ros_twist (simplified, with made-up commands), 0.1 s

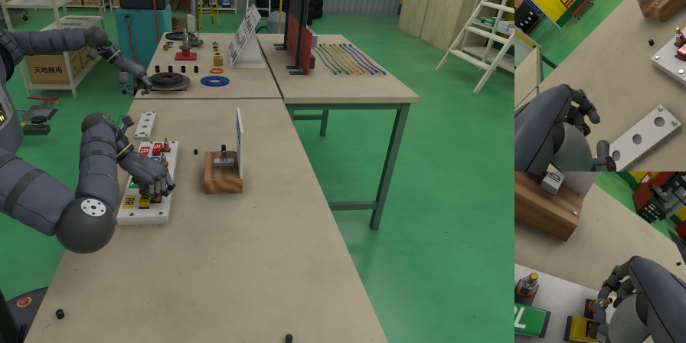R 444 -86 38, 6 -2 -100, 91 -40 6, 3, tips 16 34 107, 18 58 109, 7 45 63, -10 43 56, -22 42 51. L 401 419 123, 5 -1 -100, -96 26 -6, 14, tips 17 -27 106, 18 -67 108, 7 -44 74, -10 -40 66, -21 -39 60. Base. Camera 478 -925 621, 22 82 -52, 97 -24 3

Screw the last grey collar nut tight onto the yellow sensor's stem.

right_twist: {linear: {x: -0.007, y: 0.000, z: -0.001}, angular: {x: 0.02, y: 0.05, z: -0.82}}
right_gripper: {position: 0.000}
right_thumb: {thumb_x: 0.000, thumb_y: 0.000, thumb_z: 0.000}
right_index: {index_x: 0.000, index_y: 0.000, index_z: 0.000}
right_middle: {middle_x: 0.000, middle_y: 0.000, middle_z: 0.000}
right_ring: {ring_x: 0.000, ring_y: 0.000, ring_z: 0.000}
right_little: {little_x: 0.000, little_y: 0.000, little_z: 0.000}
left_twist: {linear: {x: 0.000, y: 0.000, z: 0.000}, angular: {x: 0.00, y: 0.00, z: 0.00}}
left_gripper: {position: 0.013}
left_thumb: {thumb_x: 0.000, thumb_y: 0.000, thumb_z: 0.000}
left_index: {index_x: 0.000, index_y: 0.000, index_z: 0.000}
left_middle: {middle_x: 0.000, middle_y: 0.000, middle_z: 0.000}
left_ring: {ring_x: 0.000, ring_y: 0.000, ring_z: 0.000}
left_little: {little_x: 0.000, little_y: 0.000, little_z: 0.000}
cmd_vel: {linear: {x: 0.000, y: 0.000}, angular: {z: 0.00}}
